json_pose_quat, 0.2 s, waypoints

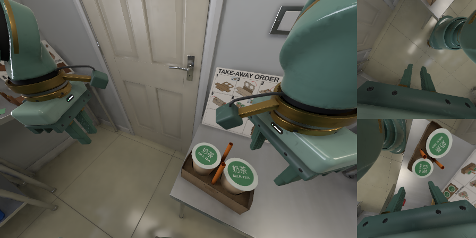R 319 -139 275, 6 -20 -98, 95 33 -1, 60. L 334 263 257, 1 0 -100, -98 -20 -1, 22. Base. Camera 185 13 488, 71 11 -69, 15 -99 0
{"right": {"position": [0.319, -0.139, 0.275], "rotation": [0.081, 0.577, 0.810, -0.065], "gripper": 0.060}, "left": {"position": [0.334, 0.263, 0.257], "rotation": [0.005, -0.776, 0.631, -0.005], "gripper": 0.022}, "base": [0.000, 0.000, 0.000]}

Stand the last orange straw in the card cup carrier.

{"done": true}
